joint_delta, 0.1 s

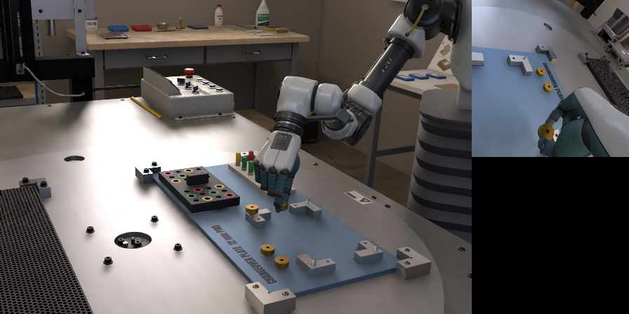R joints 27 26 91 23 -80 5, 561 -396 63, 1 0 -100, 100 -9 1, 9, tips 15 29 124, 16 63 126, 7 44 64, -10 41 57, -21 40 52. Torso joints 406. Base. Camera 1616 -157 533, -90 -29 -33, -32 95 4

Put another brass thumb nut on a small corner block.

R395582631635498477491t501514496i502486496m500500499r500500500l500501499 B500500500
